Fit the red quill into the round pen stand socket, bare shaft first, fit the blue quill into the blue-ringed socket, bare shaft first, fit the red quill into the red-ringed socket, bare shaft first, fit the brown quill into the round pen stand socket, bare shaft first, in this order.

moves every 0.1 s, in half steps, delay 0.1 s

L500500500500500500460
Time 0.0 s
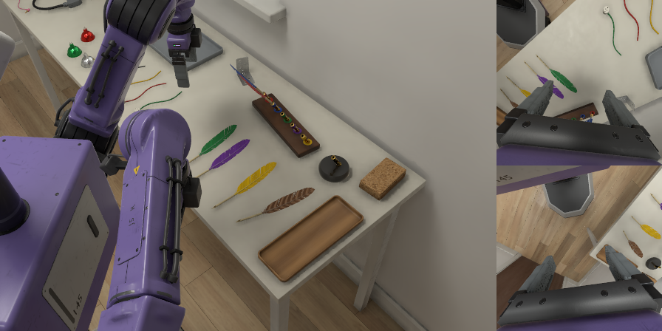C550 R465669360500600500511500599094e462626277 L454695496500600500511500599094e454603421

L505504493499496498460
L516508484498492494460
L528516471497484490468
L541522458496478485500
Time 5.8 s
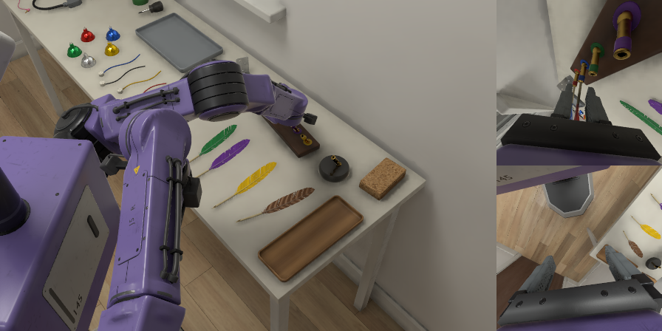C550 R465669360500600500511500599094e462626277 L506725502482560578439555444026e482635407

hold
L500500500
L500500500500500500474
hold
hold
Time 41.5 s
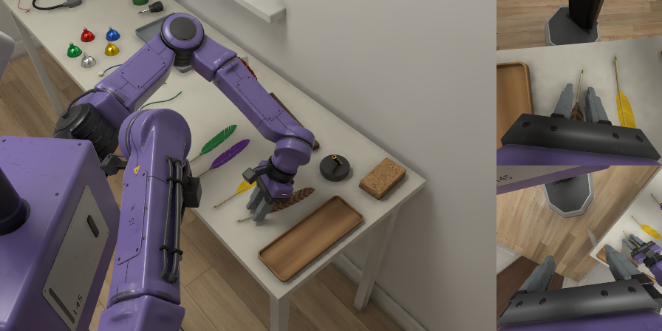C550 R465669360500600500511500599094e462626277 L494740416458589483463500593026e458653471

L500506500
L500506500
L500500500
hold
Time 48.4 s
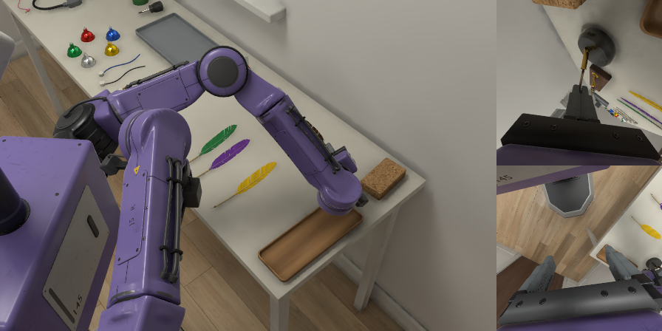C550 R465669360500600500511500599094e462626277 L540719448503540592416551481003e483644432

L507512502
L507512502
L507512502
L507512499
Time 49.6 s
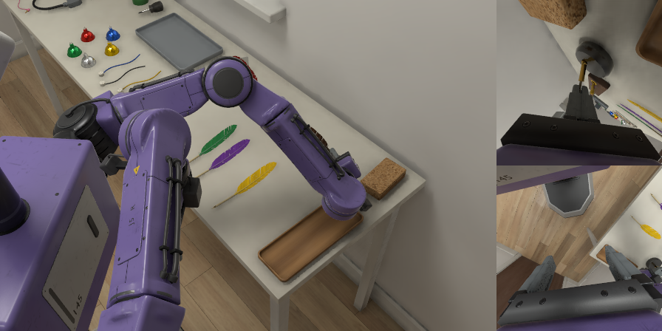C550 R465669360500600500511500599094e462626277 L543724449503540592416551481003e485649430

L500500500
hold
hold
hold
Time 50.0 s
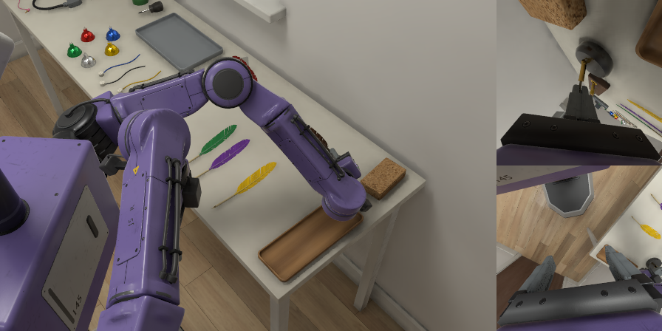C550 R465669360500600500511500599094e462626277 L543724449503540592416551481003e484649430

hold
hold
L500500500500500500523
hold
hold
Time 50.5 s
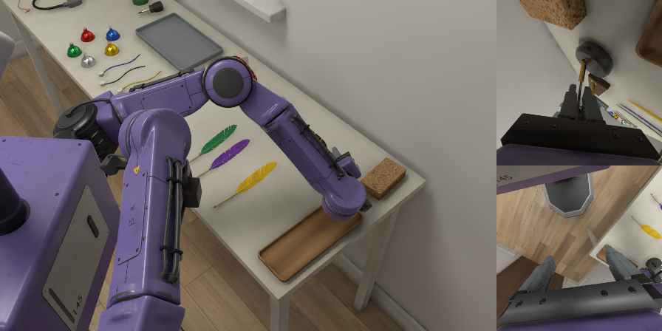C550 R465669360500600500511500599094e462626277 L543724449503540592416551481026e484649430

hold
L499498496
L499492483
L497484469
L499474452
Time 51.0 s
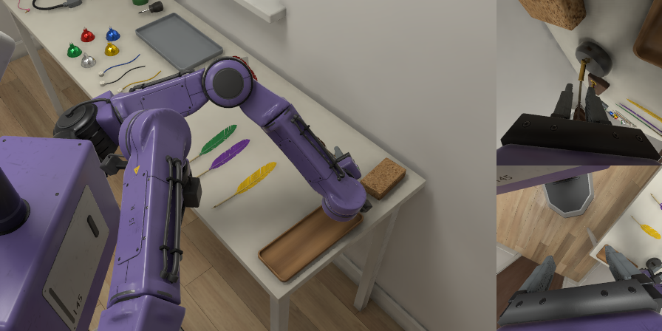C550 R465669360500600500511500599094e462626277 L543723447503540592416551481026e485648429

L498460442
L497438440
L496420446
L499416454
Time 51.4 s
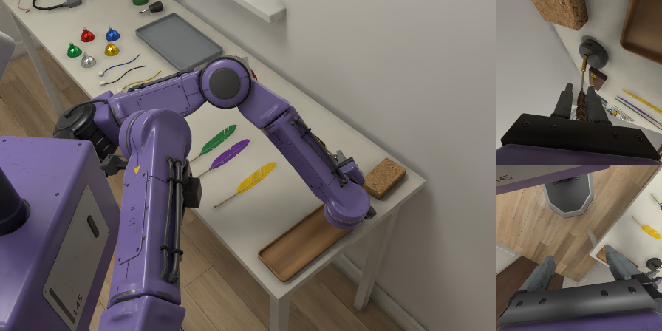C550 R465669360500600500511500599094e462626277 L543713436504540592416551481026e484641423

L498426463500500500534
L498444470
L498460478
L500478487
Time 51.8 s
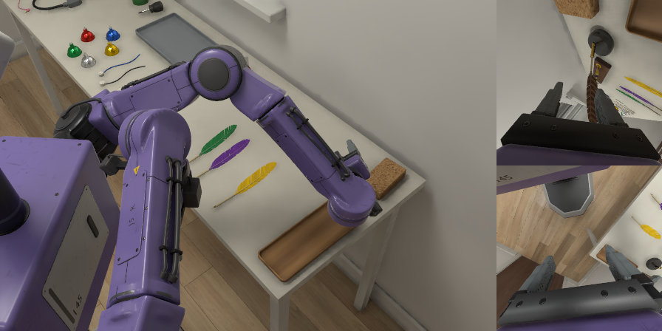C550 R465669360500600500511500599094e462626277 L542703431504540591416551481060e482636421

hold
L500498500
hold
hold
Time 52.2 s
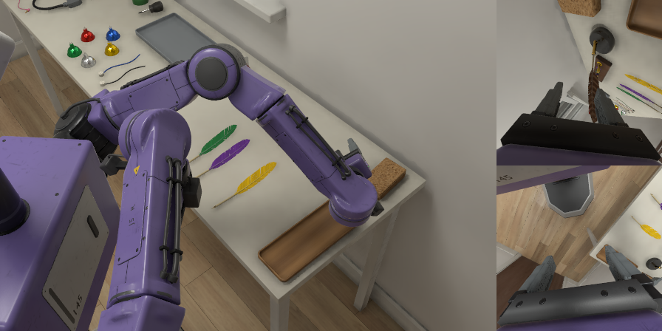C550 R465669360500600500511500599094e462626277 L542701430504540592416551481060e481634420

hold
hold
hold
hold
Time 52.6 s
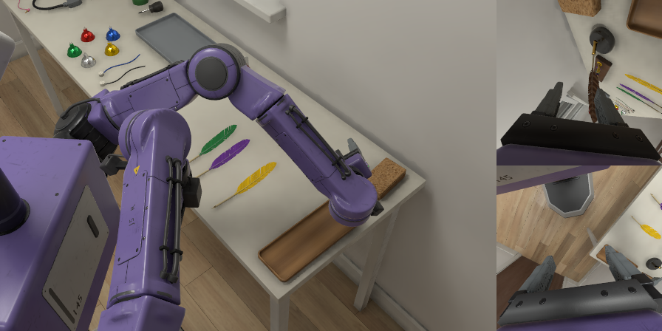C550 R465669360500600500511500599094e462626277 L542701430504540592416551481060e481634420

hold
hold
hold
hold
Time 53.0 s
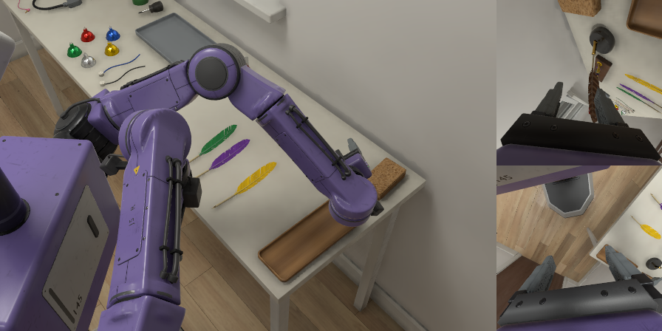C550 R465669360500600500511500599094e462626277 L542701430504540592416551481060e481634420

done
